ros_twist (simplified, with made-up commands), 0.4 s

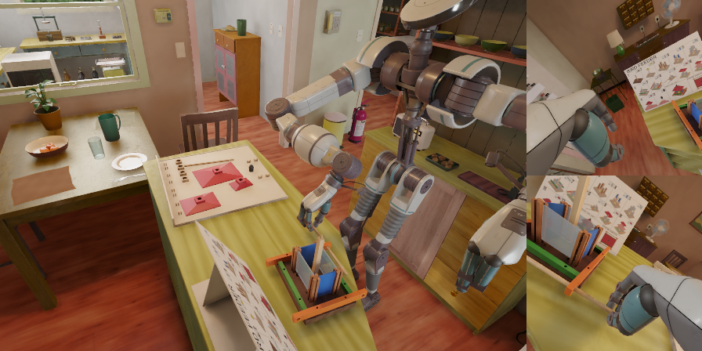R 548 133 48, 0 -2 -100, 99 -12 0, 3, tips 22 46 153, 33 70 155, 9 70 154. L 580 633 347, 0 0 -100, -98 -20 0, 15, tips 21 -33 153, 23 -83 155, 8 -54 93. Base. Camera 1108 766 822, -40 -72 -56, -88 47 2

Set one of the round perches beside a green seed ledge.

right_twist: {linear: {x: 0.017, y: 0.102, z: -0.006}, angular: {x: 0.06, y: -0.01, z: 0.04}}
right_gripper: {position: 0.000}
right_thumb: {thumb_x: 0.000, thumb_y: 0.000, thumb_z: 0.000}
right_index: {index_x: 0.000, index_y: 0.000, index_z: 0.000}
right_middle: {middle_x: 0.000, middle_y: 0.000, middle_z: 0.000}
left_twist: {linear: {x: 0.000, y: 0.000, z: 0.000}, angular: {x: 0.00, y: 0.00, z: 0.00}}
left_gripper: {position: 0.015}
left_thumb: {thumb_x: 0.000, thumb_y: 0.000, thumb_z: 0.000}
left_index: {index_x: 0.000, index_y: 0.000, index_z: 0.000}
left_middle: {middle_x: 0.000, middle_y: 0.000, middle_z: 0.000}
cmd_vel: {linear: {x: 0.000, y: 0.000}, angular: {z: 0.000}}
